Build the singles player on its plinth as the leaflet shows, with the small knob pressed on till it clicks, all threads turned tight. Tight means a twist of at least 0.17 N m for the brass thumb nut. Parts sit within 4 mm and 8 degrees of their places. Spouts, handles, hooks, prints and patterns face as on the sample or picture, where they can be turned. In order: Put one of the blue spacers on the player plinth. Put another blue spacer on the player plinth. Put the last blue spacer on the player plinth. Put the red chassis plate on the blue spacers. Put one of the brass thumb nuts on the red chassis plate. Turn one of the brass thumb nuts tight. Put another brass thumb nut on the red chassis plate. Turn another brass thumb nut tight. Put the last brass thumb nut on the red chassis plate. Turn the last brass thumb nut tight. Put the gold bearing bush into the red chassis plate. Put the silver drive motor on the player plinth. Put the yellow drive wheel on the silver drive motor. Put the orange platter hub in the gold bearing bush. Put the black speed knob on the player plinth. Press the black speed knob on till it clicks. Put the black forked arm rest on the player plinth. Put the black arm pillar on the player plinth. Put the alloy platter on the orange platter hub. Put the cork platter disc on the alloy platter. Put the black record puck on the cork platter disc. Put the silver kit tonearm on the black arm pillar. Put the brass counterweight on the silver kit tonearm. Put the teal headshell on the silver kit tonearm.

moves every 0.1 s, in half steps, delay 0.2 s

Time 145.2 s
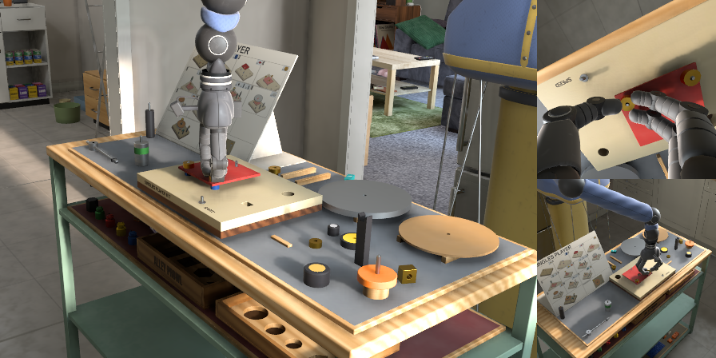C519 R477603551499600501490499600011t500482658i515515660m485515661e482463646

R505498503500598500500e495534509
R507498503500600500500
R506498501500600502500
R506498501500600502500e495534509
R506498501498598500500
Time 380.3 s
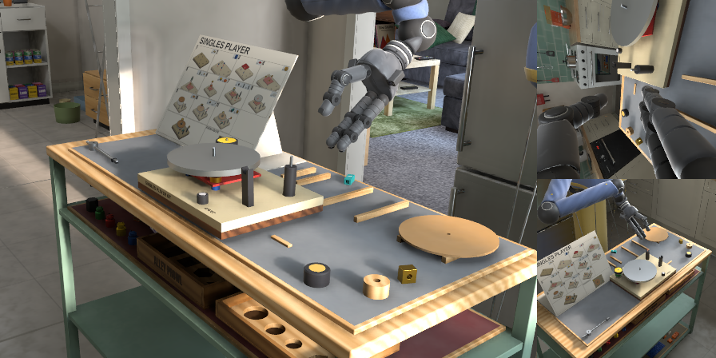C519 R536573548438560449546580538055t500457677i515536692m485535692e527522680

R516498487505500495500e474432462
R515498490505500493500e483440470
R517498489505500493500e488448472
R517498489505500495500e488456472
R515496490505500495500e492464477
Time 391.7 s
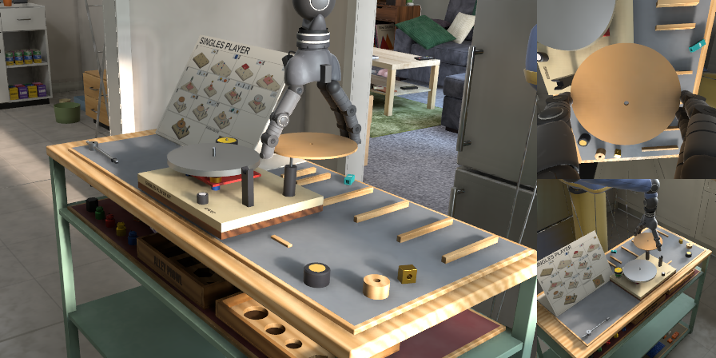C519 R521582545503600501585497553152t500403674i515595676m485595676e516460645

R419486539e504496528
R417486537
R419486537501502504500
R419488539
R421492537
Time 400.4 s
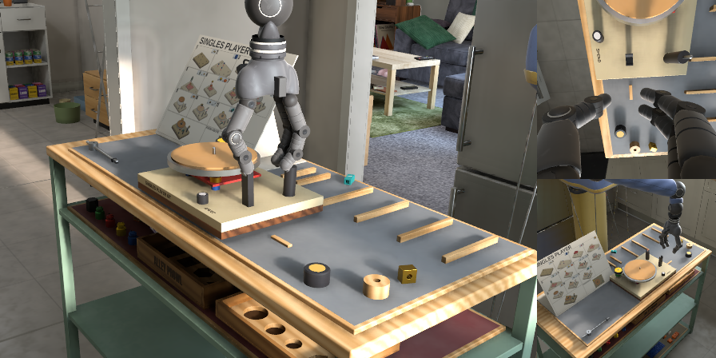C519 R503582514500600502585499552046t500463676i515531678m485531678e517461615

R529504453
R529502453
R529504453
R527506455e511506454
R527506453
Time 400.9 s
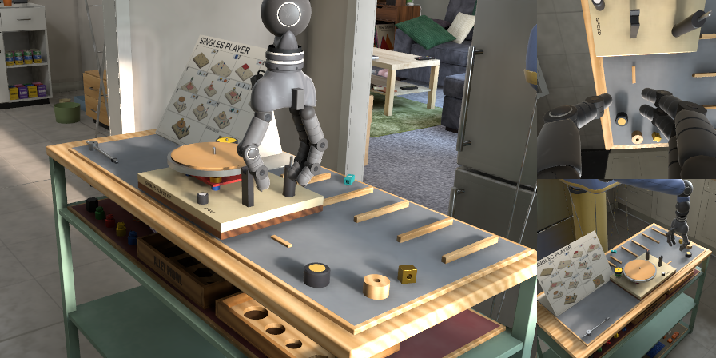C519 R510585501500600502585499553047t500465677i515534678m485534678e519463603

R527504453
R529506453
R527506453
R526508456
R526516458
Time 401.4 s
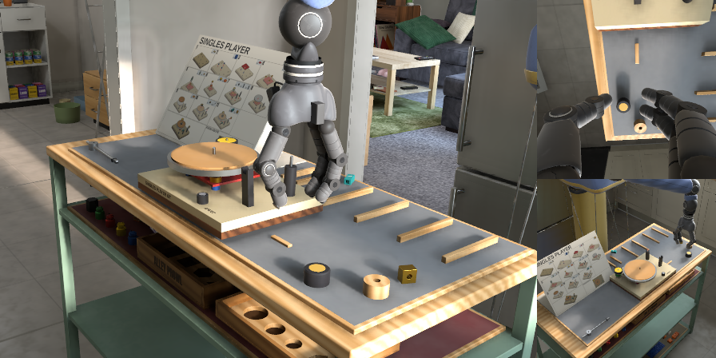C519 R517587489501600502585499553047t500465677i515534678m485534678e522465590

R524522460
R521532466498500502500
R516538473
R512544484
R507546493
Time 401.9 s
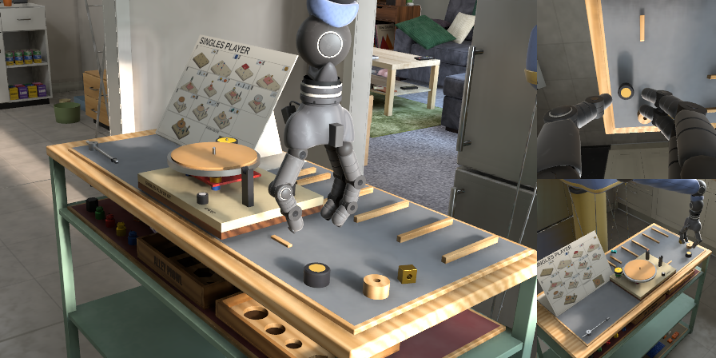C519 R522593477500600501585499553047t500465677i515534678m485534678e526470579

R504538497
R504526499e503518491
R504510501e501508496
R504500501e503506493
hold
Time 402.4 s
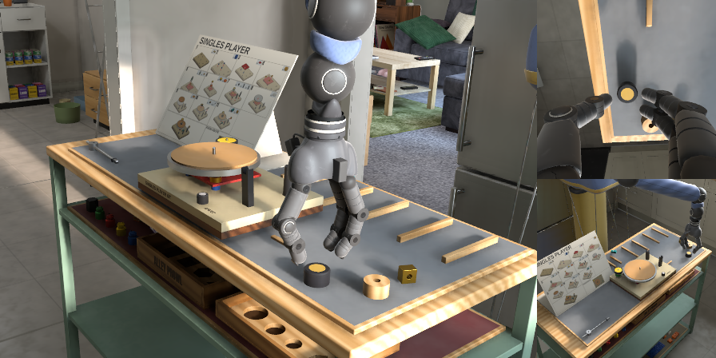C519 R523604475500600501585500553047t500465677i515534678m485534678e527477575

hold
hold
R500518500
R498536500
R500538500
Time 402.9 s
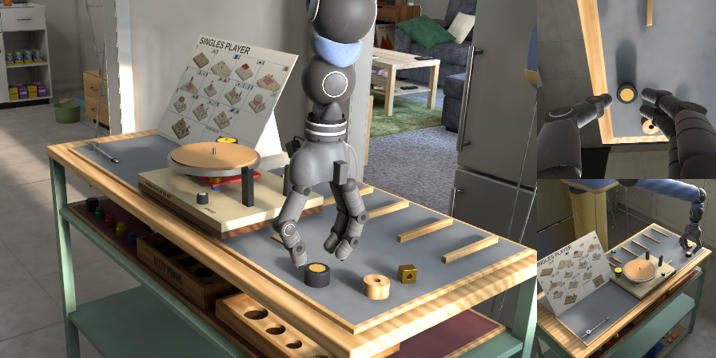C519 R523605475500600501585500553047t500465677i515534678m485534678e527477575

R502526500
R502512502
hold
hold
R504496499
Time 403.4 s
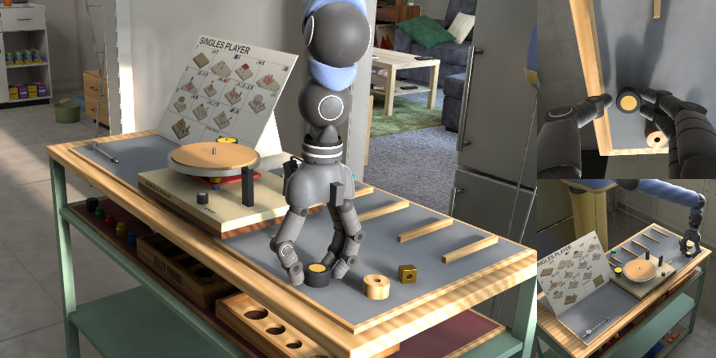C519 R523613475500600501585500553047t500465677i515534678m485534678e527482574

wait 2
Rt500505500i500496500m500496500
Ri500495500
Rt500505500i500495500m500496500
Rt500505500i500495500m500496500
Rt500505500i500495500m500496500
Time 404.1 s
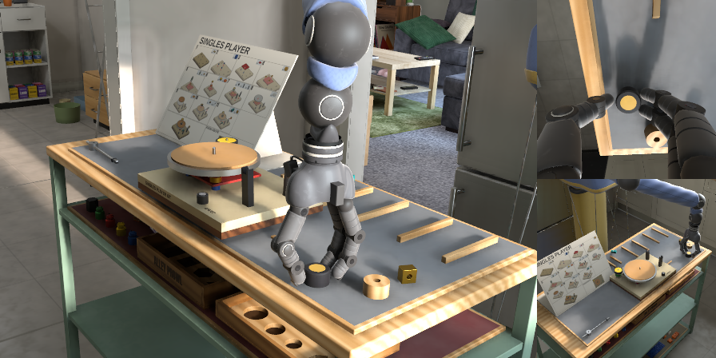C519 R523613475500600501585500553043t500467677i515532678m485532678e527482574

Rt500502500i500499500m500496500
Rt500505499i500497499m500498500
Rt500514495i500490496m500491497
Rt500522491i500483494m500485495
Rt500524490i500481494m500482494
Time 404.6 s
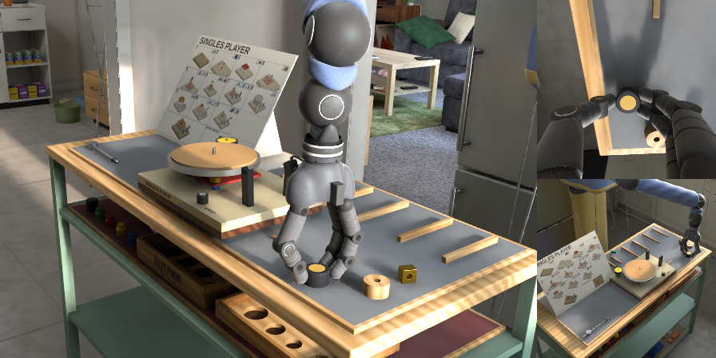C519 R523613475500600501585500553034t500472677i515528678m485528678e527482574

Ri500481494
hold
R502494500
R502482500
R504462499
R502430502
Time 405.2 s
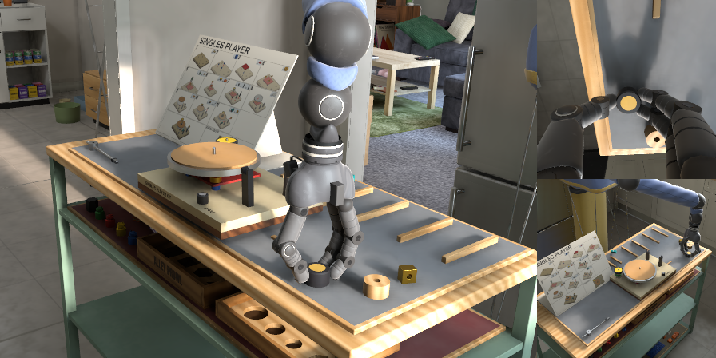C519 R523612475500600501585500553031t500474676i515527678m485527677e527482574

R499402504
R493396521e492438530
R484404541e488442542
R468426566e480458566
R456452584e476474579
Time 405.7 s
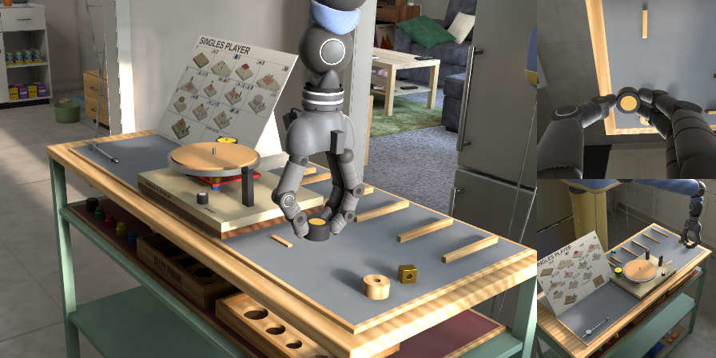C519 R521592478499600500585500553031t500474676i515527678m485527677e525470580

R452470594e475484587
R450476597e477488589
R452480594e481492586
R452480594e485490585
R454478594e488490583
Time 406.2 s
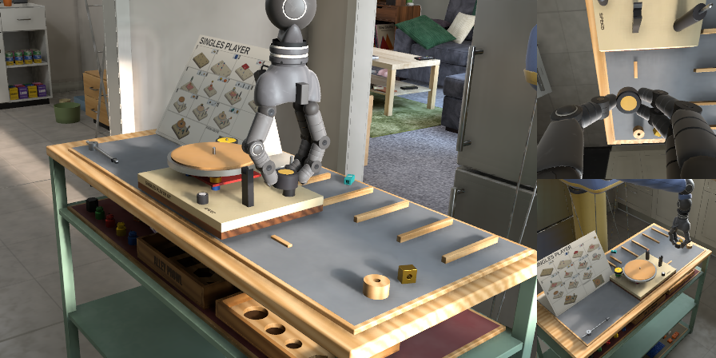C519 R508581502499600500585500553031t500474676i515527678m485527677e519461603

R452478596e491494584
R452478596e494492582
R452480596e496498582
R452480596e499500583
R450478595e502496579
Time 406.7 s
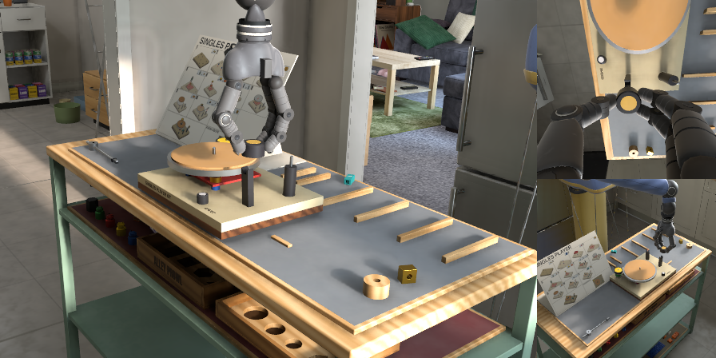C519 R495577529500600501585500553030t500474676i515527678m485527677e516458628

R452482594e505494574
R455490592
R461510577
R472532557
R488536528
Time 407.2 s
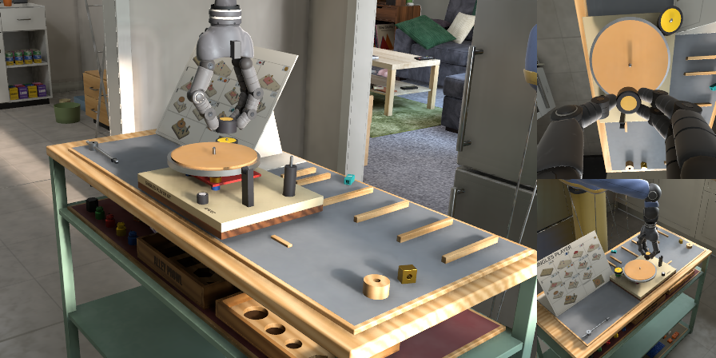C519 R481574554500600500585500553030t500474676i515527678m485527677e517457651

R499524506
R504508497
hold
hold
hold
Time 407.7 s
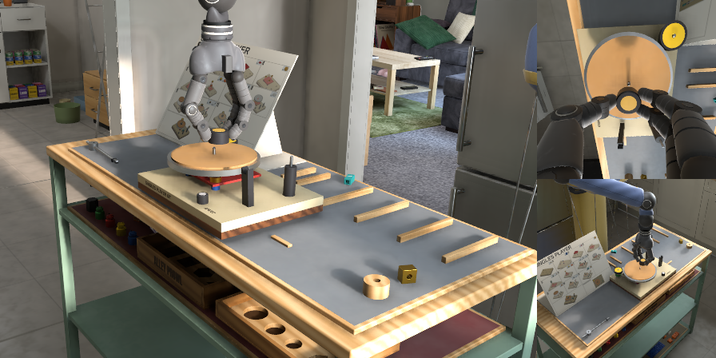C519 R478581560500600501585500553030t500474676i515527678m485527677e517461655

hold
hold
hold
R497502509
R491508520498500498500
R489514522
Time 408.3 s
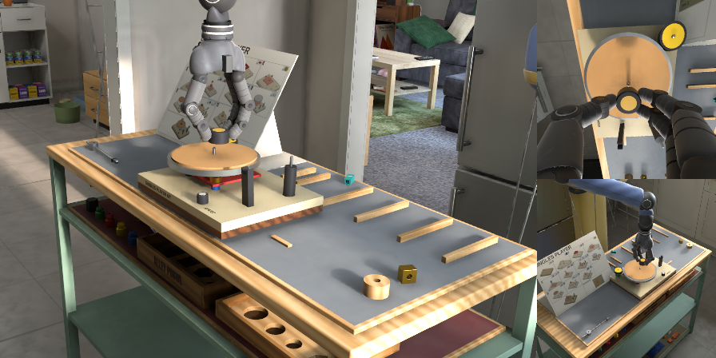C519 R478581560500600501585500553030t500474676i515527678m485527677e517461655

R492514515
R497516507
R500518502e497512492
R504520499m500481494e496512490
R504518499e497514492
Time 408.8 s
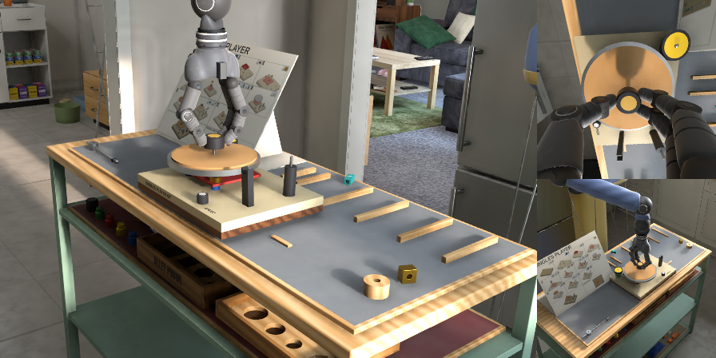C519 R475586564501600500585499553030t500474676i515527678m485527677e517464658

Re497512494
hold
R502504500
hold
hold
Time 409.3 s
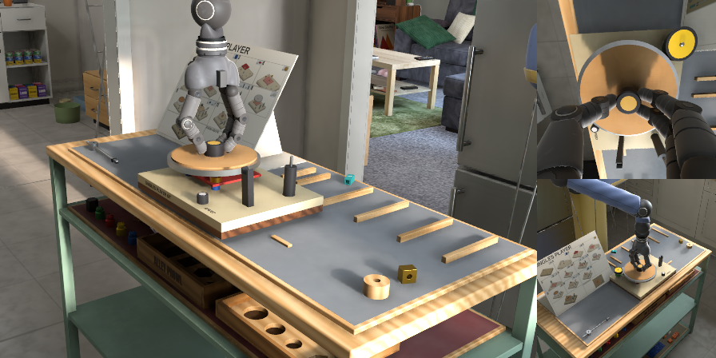C519 R475589564501600500585499553030t500474676i515527677m485527677e516465657

R504500501
R504498501
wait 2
Rt500511496i500490497m500491497
Rt500501500i500499500m500499500
Rt500499500i500501500m500501500
Rt500498500i500503500m500503500
Rt500497500i500504500m500504500
R502498500t500494500i500506500m500506500
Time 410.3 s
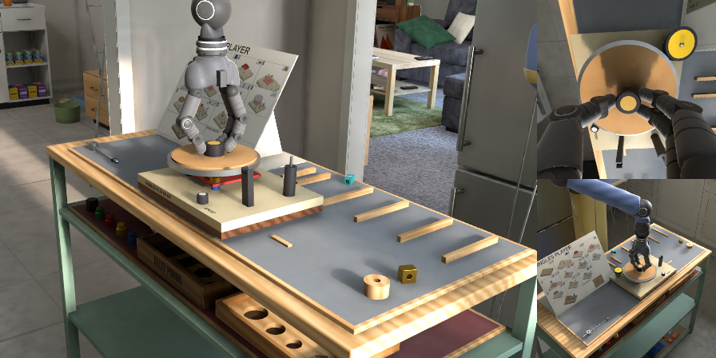C519 R475589564501600500585499553033t500472676i515528678m485528678e516465657

Rt500494500i500504500
Rm500502500
hold
hold
R504496499
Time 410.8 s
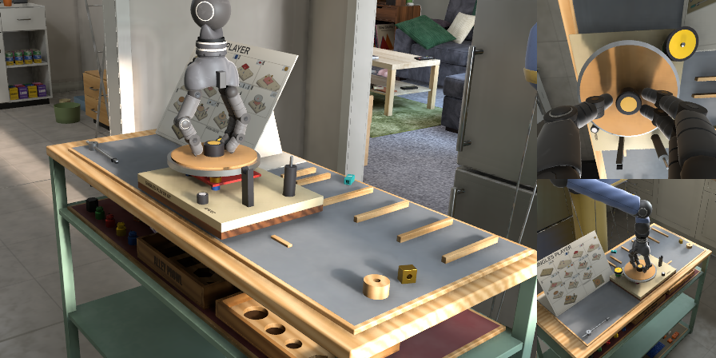C519 R475590564501600500585499553047t500465676i515534678m485534678e516465657

hold
R504488499
R504476499
R504466499
R504466501
R502472500
hold
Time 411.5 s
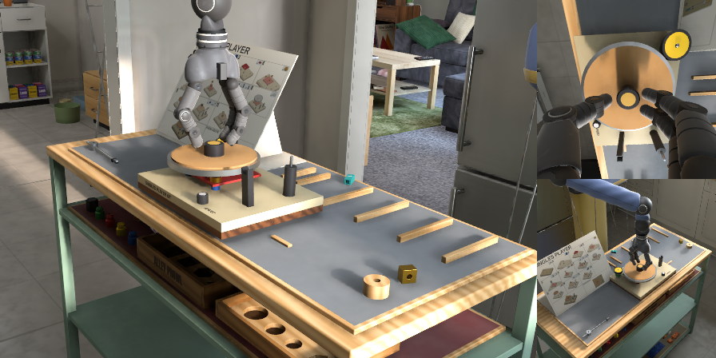C519 R475585564501600500585500553047t500465676i515534678m485534678e517464658

hold
hold
hold
R504486501e501492496
R504476501
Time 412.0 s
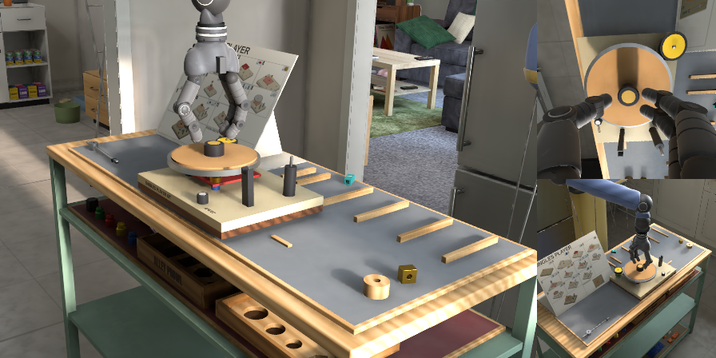C519 R475583564501600500585499553047t500465676i515534678m485534678e517463659

R504472499
R504474499
hold
R502494500
hold
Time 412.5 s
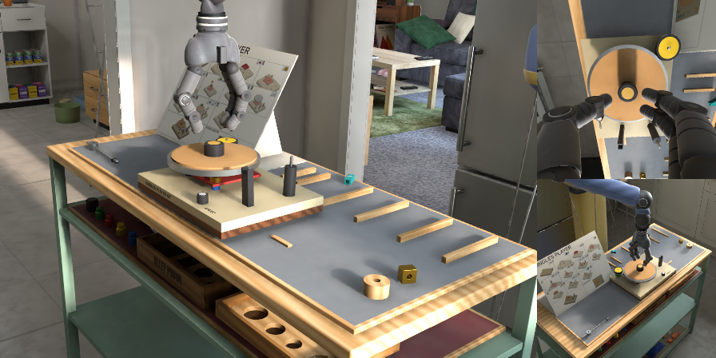C519 R475578564500600500585500553047t500465676i515534678m485534678e518460659

hold
R504496499
B500496500
B501489500
B501482500
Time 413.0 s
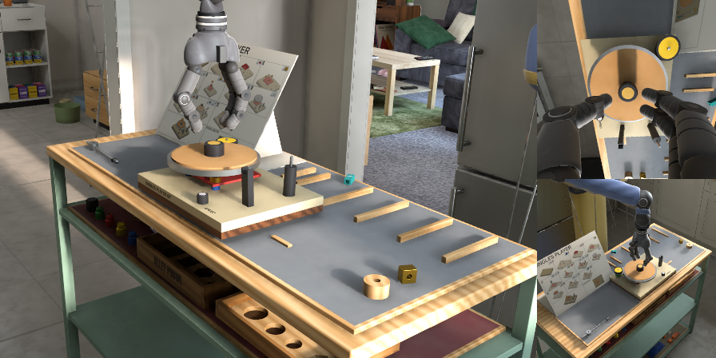C519 R475578564501600500585499553047t500465676i515534678m485534678e518459659

B501475500
B502469500
B503464500
B503460500
B502457500
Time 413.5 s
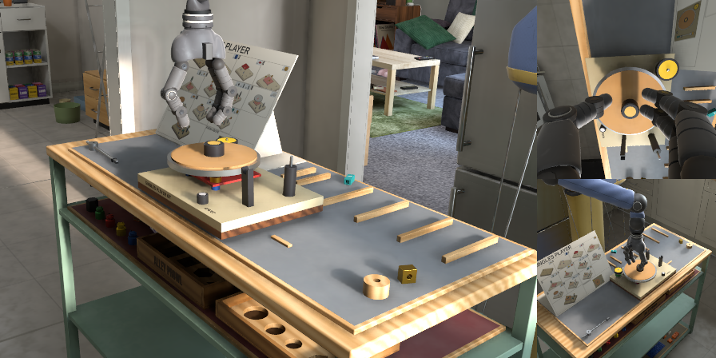C519 R466578574501600500585499553047t500465676i515534678m485534678e510460667

B502457499
B503457499
B503459499
B502463500
B502467500
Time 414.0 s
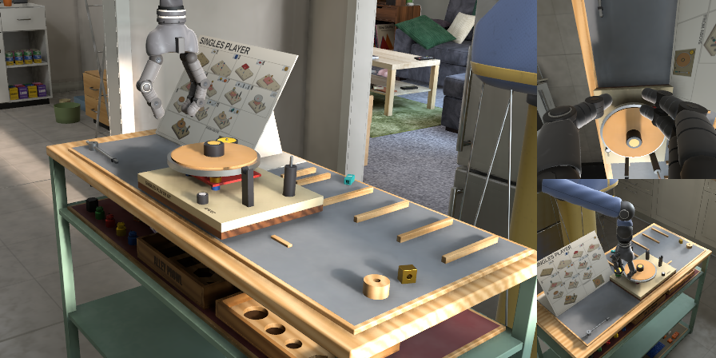C519 R450578591501600500585500552047t500465676i515534678m485534678e495459685

B502472500
B501479500
B501487500
B501494500
hold
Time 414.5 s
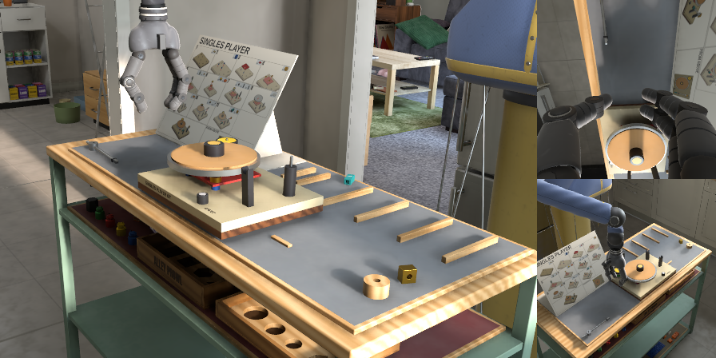C519 R440578602501600500585499552047t500465676i515534678m485534678e484459697

hold
hold
hold
R486492514t500503500i500497500m500497500
R470488527500498500500t500510500i500490500m500490500
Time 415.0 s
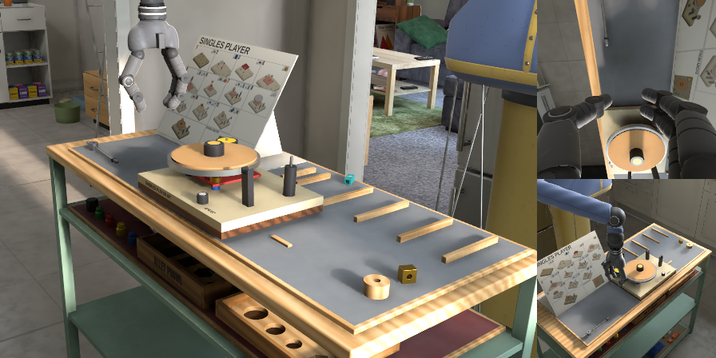C519 R440577602501600500585499552047t500465676i515534678m485534678e483459698

R446498545500496500500t500507498i500495499m500495499
R428512560500496502500t500501500i500499500m500499500
R419520567500496502500t500501500i500499500m500499500e499512504
R417522567500496502500t500513497i500489498m500490498
R417520567500496502500t500501501i500498501m500498501
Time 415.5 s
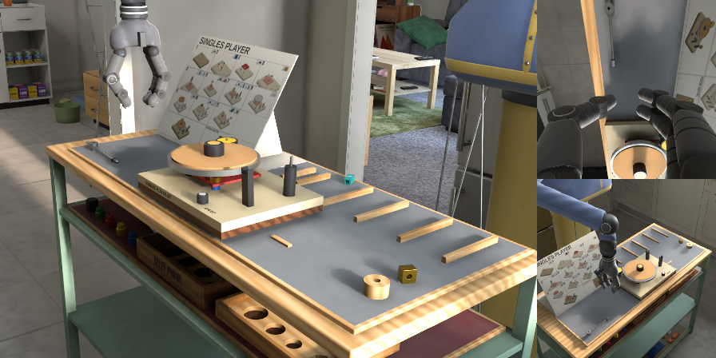C519 R426579614501600500584499555035t500471676i515528677m485529677e483461701

R419522567502496502500t500501500i500499500m500499500
R419520567502496502500t500510497i500491498m500491498
R421526565501496504500t500499501i500501501m500501501
R426540560501496504500t500504499i500496499m500496499
R436554554500496502500t500493503i500505502m500504502
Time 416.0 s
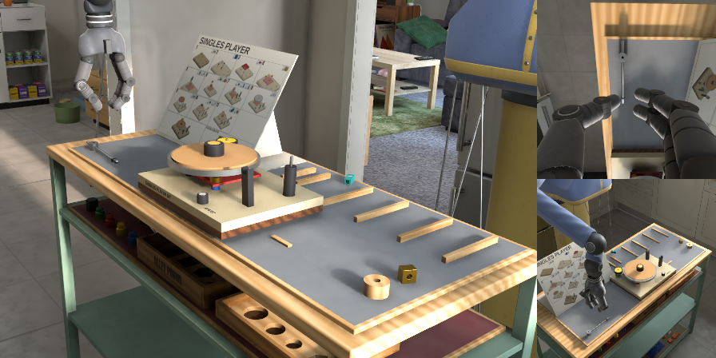C519 R402586632502600501582498558016t500482674i515520676m485520676e482465699

R459566535i500503501
R482572517m500503501e491562471
R499556504e493554483
R504532501501500504500t500499500
R504510499
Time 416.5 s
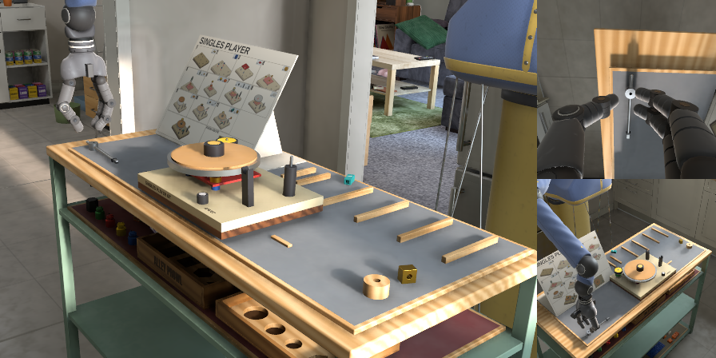C519 R389603642501600501580499560026t500475677i515523678m485524678e480476693

hold
hold
R504498499
R504498499
hold
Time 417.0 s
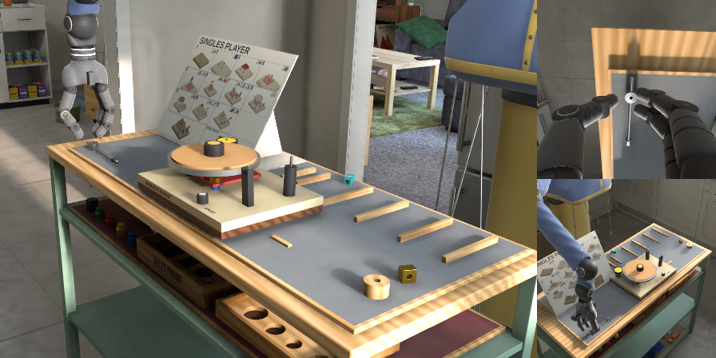C519 R389606642500600501580500560027t500475677i515524678m485524678e480479693

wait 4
R504496501
hold
hold
hold
R508512501500496500500
R512528500500492500500
R510530502
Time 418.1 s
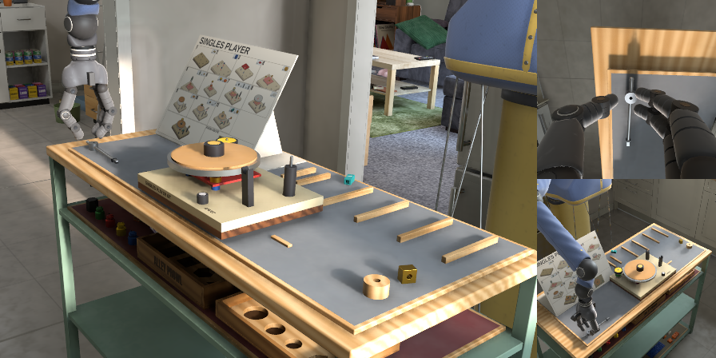C519 R390606642500600501580500560027t500475677i515524678m485524678e480479694

R506522501500498500500
hold
R504500499
hold
hold
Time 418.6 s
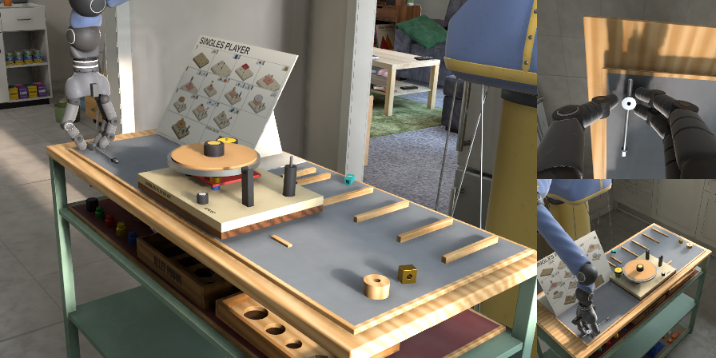C519 R391613642500600501578499563027t500475677i515524678m485524678e480483693

R506496499
R506498497
hold
hold
hold
Rt500505500i500495500m500495500
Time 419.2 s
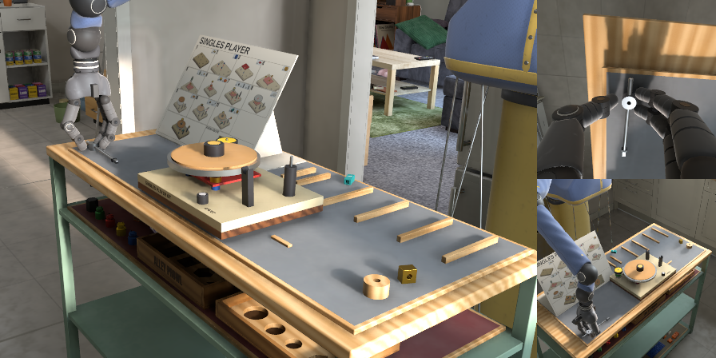C519 R391614642500600501578499563027t500475677i515524678m485524678e480483693

hold
Rt500505500i500495500m500495500
R504496499t500505500i500495500m500495500
Rt500507497i500495498m500495498
Rt500514494i500490496m500489496
Rt500519491i500486494m500485494
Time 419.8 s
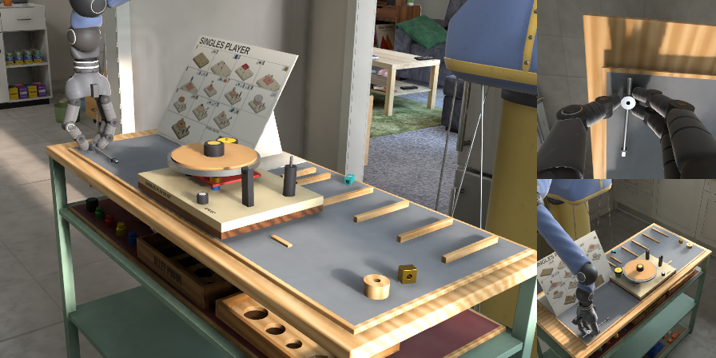C519 R391614642500600501578500563016t500480677i515518678m485519678e480483693

Rt500516493i500488495m500486495
Rt500516493i500487495
Rm500485494
R504488499
R504474499
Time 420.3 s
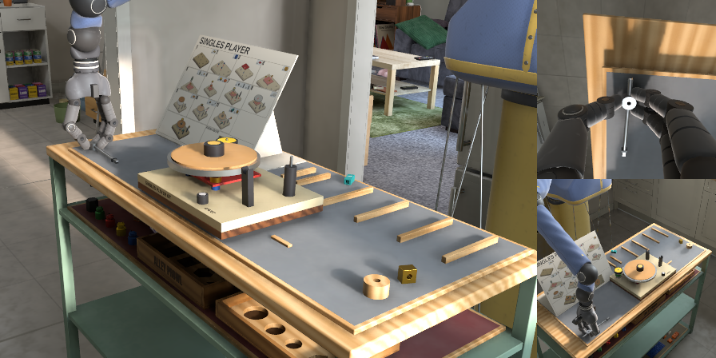C519 R391614642500600501578499563011t500483675i515516677m485518678e480483693

R504448499
R506420499
R519404489500506500500
R536406472502512500500
R556426455502520500500e502470502
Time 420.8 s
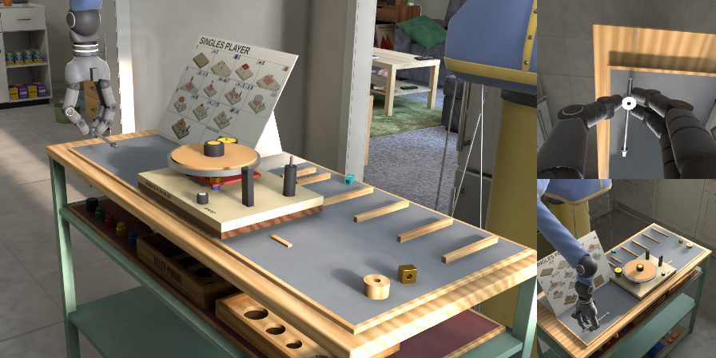C519 R392601642500600500578500562011t500483675i515516677m485518678e480478696

R572454440500526498500e503482504
R581474433500530498500e500496500
R584482430500530498500e499500496
R586488430500530498500
R586488430500532498500
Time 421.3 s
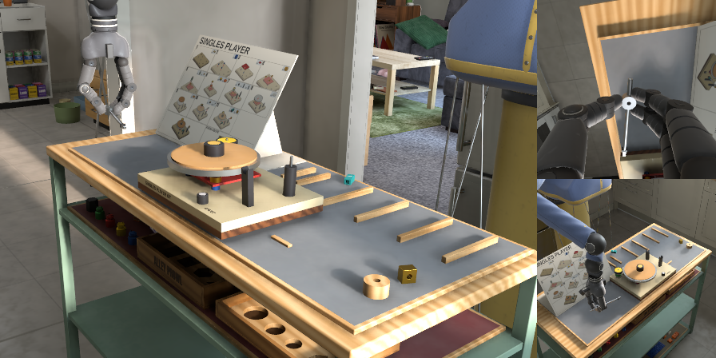C519 R409587627499600501590500544011t500483675i515516677m485518678e482469702

R586486428500532498500e496490476
R588488428500530498500e497476470
R584486430500530498500e495488466
R584486430500530498500e495498468
R584488430500530498500e496486462
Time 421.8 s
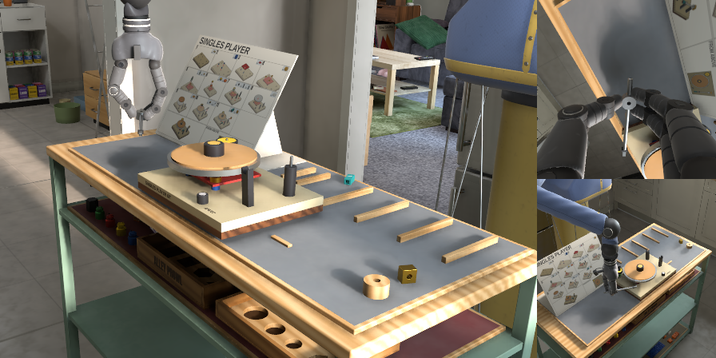C519 R431584608499600501599501516011t500483675i515516677m485518678e482466700

R586488430500532498500e497478454
R584484428500532500500e495488454
R586486430500532500500e495498452
R585488432500530498500e495500454
R584486430498530498500e499480443
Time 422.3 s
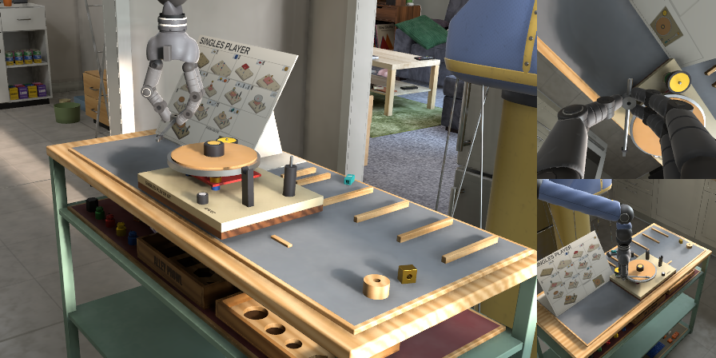C519 R454581590499600502599501486011t500483675i515516677m485518678e481461689

R584486430498530498500e501476441
R586484430500530500500e500490437
R586486430500532500500e500502435
R584488430500532498500e502498435
R583488433500530498500e509476428
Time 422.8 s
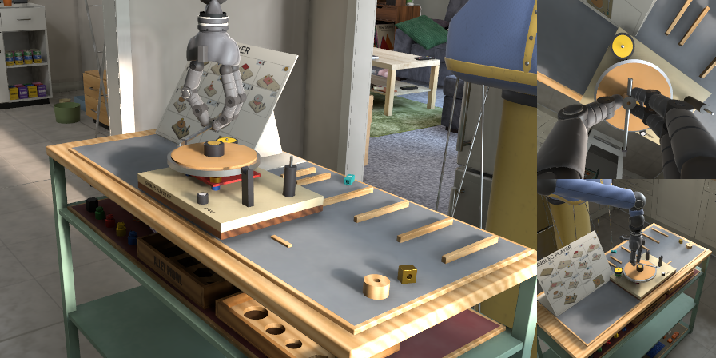C519 R477578570499600501591501458011t500483675i515516677m485518678e481457674

R584486430500530500500e512474421
R586484430500530500500e511490425
R587488432500530498500e509506430
R577494437498528498500e509510438
R566502445498526500500
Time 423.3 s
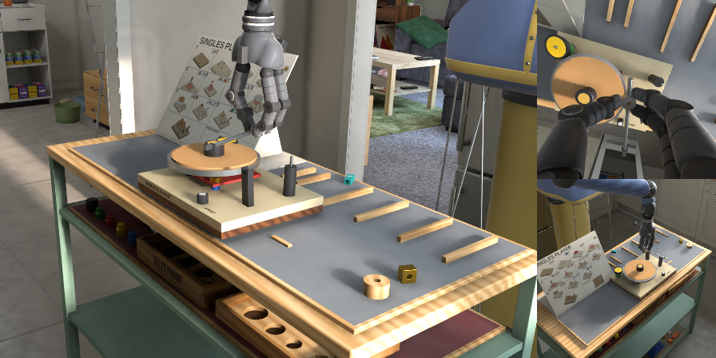C519 R499576552500600502575501433011t500483675i515516677m485518678e484452653

R547510462500518500500
R524518482
R507514495
R504506501
R504500501498500500500
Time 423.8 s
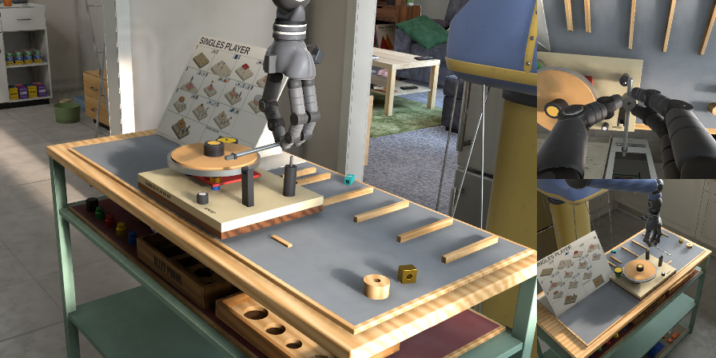C519 R511579541500600502563501422011t500483675i515516677m485518678e486455639

hold
hold
Rt500515494m500484494
hold
hold
hold
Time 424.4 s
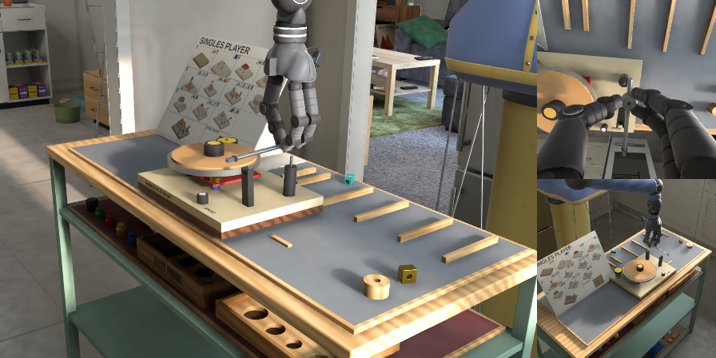C519 R512579541500600501563501422011t500483675i515516677m485517678e485456639

hold
R502498500i500489496m500485494
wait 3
R510504513496502503500
R516512526494502503500
R517518530492502503500
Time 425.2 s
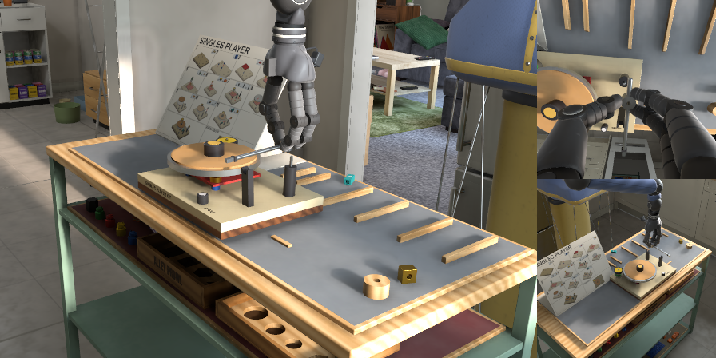C519 R511579541500600501563501422011t500483676i515516677m485517678e485456639

R513520520t500514494i500490496m500486494
R508518511
R504516501498500500500
R504516499
R504518499e499510496
